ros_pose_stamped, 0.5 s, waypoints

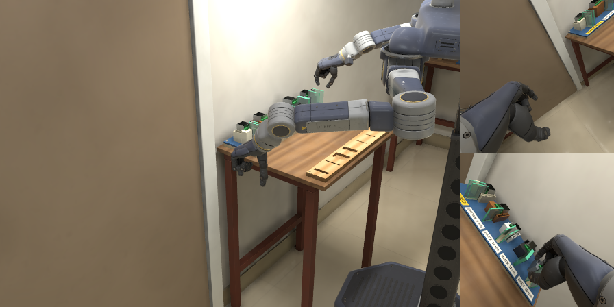R 462 -256 177, 20 -14 -97, 98 13 18, 14, tips 15 26 125, 15 67 126, 6 43 74, -10 40 66, -21 39 59. L 389 538 180, 0 0 -100, -96 26 0, 43, tips 15 -7 125, 15 -86 125, 6 -43 74, -10 -40 66, -21 -39 59. Base. Camera -155 1599 880, 44 -77 -46, -88 -48 -3
right_pose: {position: {x: 0.4625, y: -0.2561, z: 0.1767}, orientation: {x: 0.658, y: 0.744, z: 0.012, w: 0.120}}
right_gripper: {position: 0.0140}
right_thumb: {thumb_x: 0.0150, thumb_y: 0.0262, thumb_z: 0.1246}
right_index: {index_x: 0.0154, index_y: 0.0669, index_z: 0.1255}
right_middle: {middle_x: 0.0064, middle_y: 0.0435, middle_z: 0.0743}
right_ring: {ring_x: -0.0097, ring_y: 0.0400, ring_z: 0.0661}
right_little: {little_x: -0.0213, little_y: 0.0390, little_z: 0.0595}
left_pose: {position: {x: 0.3890, y: 0.5380, z: 0.1801}, orientation: {x: -0.607, y: 0.795, z: 0.000, w: 0.001}}
left_gripper: {position: 0.0433}
left_thumb: {thumb_x: 0.0149, thumb_y: -0.0066, thumb_z: 0.1245}
left_index: {index_x: 0.0153, index_y: -0.0865, index_z: 0.1251}
left_middle: {middle_x: 0.0062, middle_y: -0.0433, middle_z: 0.0743}
left_ring: {ring_x: -0.0099, ring_y: -0.0398, ring_z: 0.0656}
left_little: {little_x: -0.0211, little_y: -0.0393, little_z: 0.0595}
base: {forward: 0.0000, left: 0.0000, turn_left: 0.000}

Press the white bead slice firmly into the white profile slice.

right_pose: {position: {x: 0.4436, y: -0.2756, z: 0.1767}, orientation: {x: 0.653, y: 0.749, z: 0.009, w: 0.111}}
right_thumb: {thumb_x: 0.0148, thumb_y: 0.0260, thumb_z: 0.1246}
right_index: {index_x: 0.0153, index_y: 0.0671, index_z: 0.1255}
right_middle: {middle_x: 0.0062, middle_y: 0.0432, middle_z: 0.0745}
right_ring: {ring_x: -0.0099, ring_y: 0.0401, ring_z: 0.0657}
right_little: {little_x: -0.0215, little_y: 0.0388, little_z: 0.0597}
left_pose: {position: {x: 0.3895, y: 0.5381, z: 0.1805}, orientation: {x: -0.608, y: 0.794, z: 0.001, w: 0.004}}
left_gripper: {position: 0.0435}
left_index: {index_x: 0.0146, index_y: -0.0874, index_z: 0.1259}
left_middle: {middle_x: 0.0062, middle_y: -0.0433, middle_z: 0.0744}
left_ring: {ring_x: -0.0100, ring_y: -0.0399, ring_z: 0.0657}
left_little: {little_x: -0.0219, little_y: -0.0398, little_z: 0.0581}
base: {forward: -0.0001, left: 0.0007, turn_left: 0.000}
